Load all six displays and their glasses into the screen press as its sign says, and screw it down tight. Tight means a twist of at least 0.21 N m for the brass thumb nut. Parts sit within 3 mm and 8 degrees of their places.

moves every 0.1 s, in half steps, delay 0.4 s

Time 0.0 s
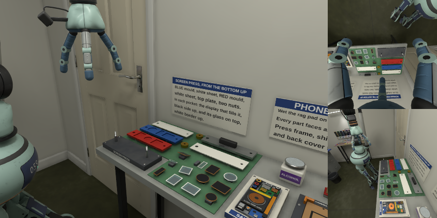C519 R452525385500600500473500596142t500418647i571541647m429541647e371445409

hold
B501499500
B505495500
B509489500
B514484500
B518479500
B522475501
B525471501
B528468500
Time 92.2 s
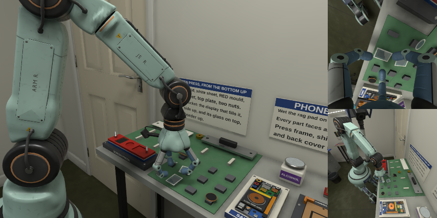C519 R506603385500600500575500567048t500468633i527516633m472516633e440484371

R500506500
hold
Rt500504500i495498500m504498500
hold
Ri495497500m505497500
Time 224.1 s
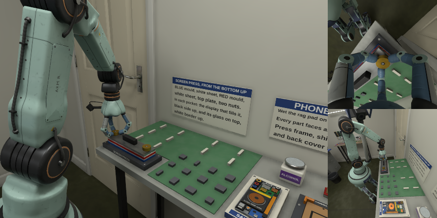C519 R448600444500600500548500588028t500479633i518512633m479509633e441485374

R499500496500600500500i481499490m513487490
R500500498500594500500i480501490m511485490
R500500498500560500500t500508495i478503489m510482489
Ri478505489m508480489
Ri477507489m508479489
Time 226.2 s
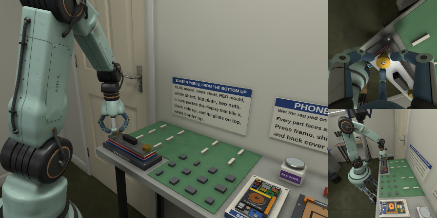C519 R448600444500600500596500470040t500472632i525513633m476514633e441485374

R488414488t500498501
R487416484
R490434487t500501499
R493458493
R497482496t500500501
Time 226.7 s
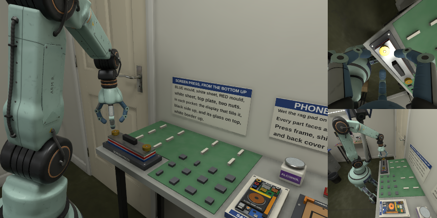C519 R447585442500600501596500470060t500463639i533519640m468519639e439484366

R500494500t500499501
R500500500
hold
hold
hold
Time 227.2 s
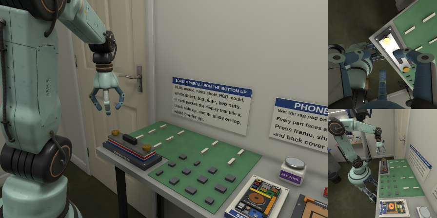C519 R445572440500600501596500470060t500463639i533519640m468519640e437484357

hold
hold
hold
hold
hold
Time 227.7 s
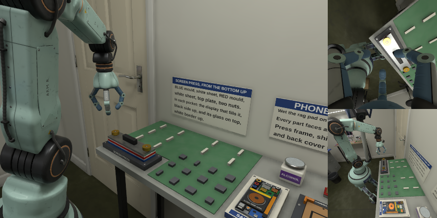C519 R445572440500600500596500470060t500462640i533519640m468519640e437484357

hold
hold
hold
hold
hold
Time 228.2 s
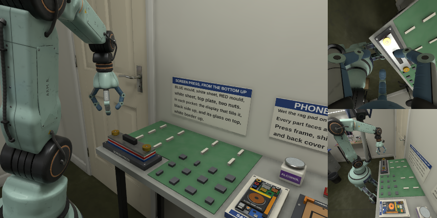C519 R445572440500600500596500470060t500462640i533519640m468519640e437484357

done
